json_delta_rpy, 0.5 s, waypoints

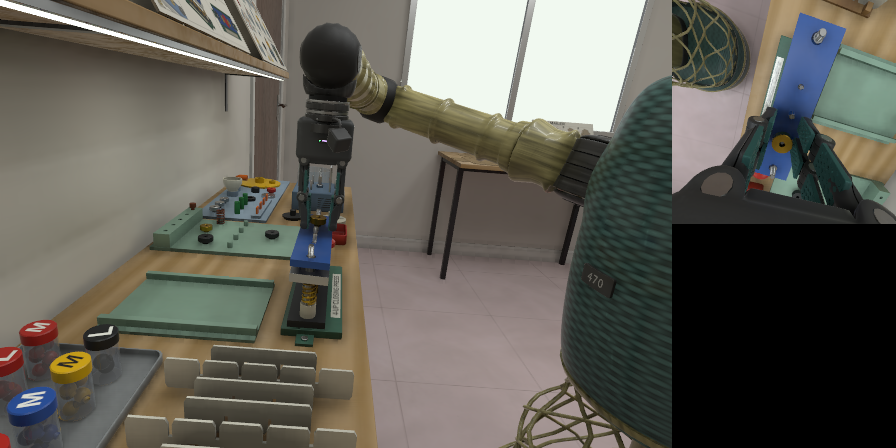R 591 -118 137, 1 -1 -100, 100 -7 1, 30. Base. Camera 616 493 315, -8 -95 -30, -100 6 7

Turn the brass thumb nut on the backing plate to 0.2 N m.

{"arm": {"position": {"x": 7.9, "y": -32.9, "z": -0.5}, "rotation": {"roll": 0.0, "pitch": 0.2, "yaw": -0.1}, "grip": 0.25}, "base": {"forward": -0.1, "left": 0.0, "turn_left": 0.0}}
